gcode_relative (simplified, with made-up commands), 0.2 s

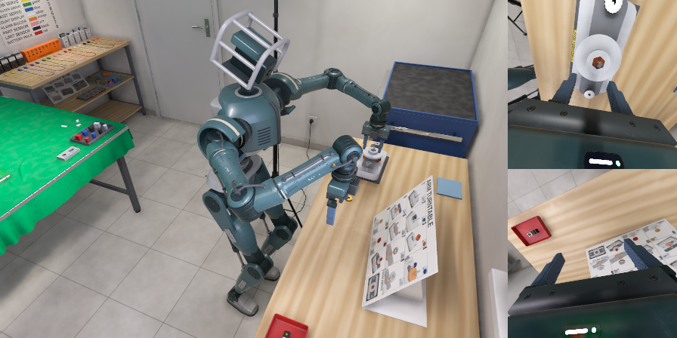R 487 -251 317, 0 0 -100, 0 100 0, 110. L 441 385 131, 0 0 -100, 100 4 0, 57. Base. Camera 669 -992 1037, -42 67 -61, 86 51 -3

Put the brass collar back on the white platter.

T2 G91 G1 X-2.1 Y-41.8 Z-11.4
